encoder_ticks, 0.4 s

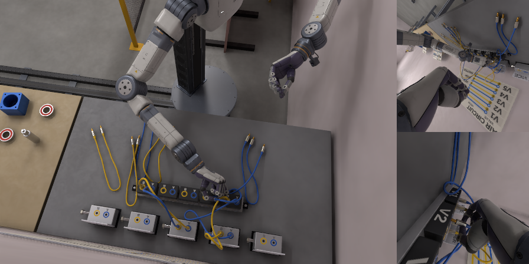R joints -8 60 7 87 55 -10 -67, 580 -626 80, 65 -66 -37, 73 68 8, 1, tips 17 35 106, 19 57 108, 7 45 62, -10 43 56, -22 42 51. L joints 101 10 -99 86 -22 18 5, 538 -249 332, 54 -84 4, 72 48 51, 0, tips 14 -46 122, 22 -51 126, 4 -49 125, -13 -51 122, -28 -53 109. Torso joints 708. Base. Camera 658 -797 1184, -26 29 -92, 76 65 -1
1955,2733,2123,3034,2677,1929,1286,1,17,35,106,19,57,108,7,45,62,-10,43,56,-22,42,51,3202,2159,919,3031,1795,2250,2103,0,14,-46,122,22,-51,126,4,-49,125,-13,-51,122,-28,-53,109,708,0,0,2048

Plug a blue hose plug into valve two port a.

1957,2707,2138,3050,2616,1873,1281,0,19,53,96,22,39,96,6,45,63,-10,44,55,-22,42,51,3202,2157,919,3029,1795,2250,2103,1,19,-68,111,19,-35,119,5,-44,122,-13,-52,122,-27,-53,109,708,0,0,2048
